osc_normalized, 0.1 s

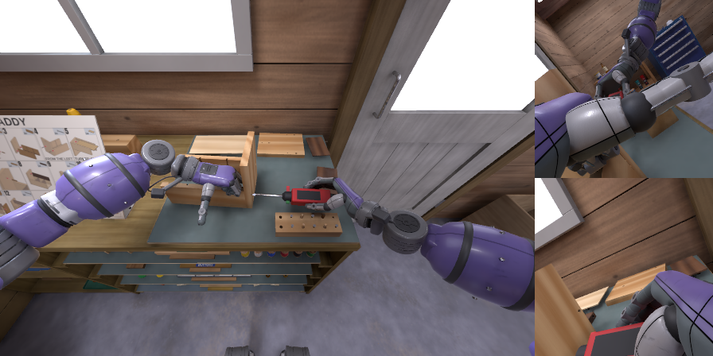R 453 -115 91, 18 87 -45, 98 -14 12, 35, tips 4 19 123, 21 67 124, 5 71 125, -12 75 122. L 455 86 73, -1 -41 -91, 4 91 -41, 7, tips 123 -19 41, 20 -42 64, 6 -40 60, -9 -45 68. Base. Head 0 49. Camera 159 0 500, 66 0 -75, 0 -100 0

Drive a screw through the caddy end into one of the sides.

[0.005, 0.002, 0.013, 0.000, 0.000, 0.000, 0.57, 0.000, 0.000, 0.000, 0.000, 0.000, 0.000, 0.000, 0.000, 0.000, 0.000, 0.000, 0.000, 0.000, 0.000, 0.000, 0.000, 0.000, 0.000, 0.87, 0.000, 0.000, 0.000, 0.000, 0.000, 0.000, 0.000, 0.000, 0.000, 0.000, 0.000, 0.000, 0.000, 0.000, 0.000, 0.000, 0.000]
